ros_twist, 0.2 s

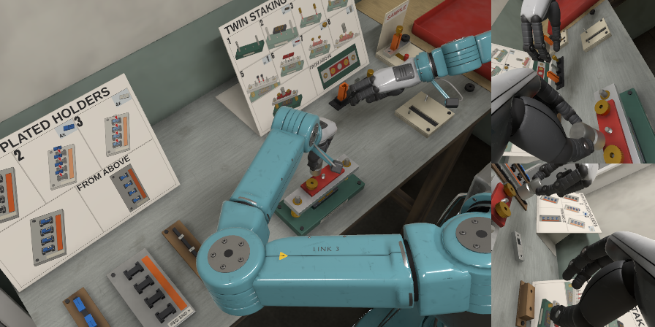R 477 -89 172, 51 18 -84, 32 87 38, 33, tips 15 23 124, 24 71 125, 6 71 125. L 422 108 169, 0 0 -100, -34 94 0, 11, tips 15 -27 124, 15 -61 126, 6 -45 63. Base. Camera 29 614 1006, 46 -37 -81, -64 -77 -2

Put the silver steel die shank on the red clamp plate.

right_twist: {linear: {x: 0.000, y: 0.000, z: 0.000}, angular: {x: 0.00, y: 0.00, z: 0.00}}
right_gripper: {position: 0.033}
right_thumb: {thumb_x: 0.000, thumb_y: 0.000, thumb_z: 0.000}
right_index: {index_x: 0.000, index_y: 0.000, index_z: 0.000}
right_middle: {middle_x: 0.000, middle_y: 0.000, middle_z: 0.000}
left_twist: {linear: {x: -0.033, y: -0.063, z: -0.046}, angular: {x: 0.01, y: 0.00, z: -0.28}}
left_gripper: {position: 0.000}
left_thumb: {thumb_x: 0.000, thumb_y: 0.000, thumb_z: 0.000}
left_index: {index_x: 0.000, index_y: 0.000, index_z: 0.000}
left_middle: {middle_x: 0.000, middle_y: 0.000, middle_z: 0.000}
cmd_vel: {linear: {x: 0.000, y: 0.000}, angular: {z: 0.00}}
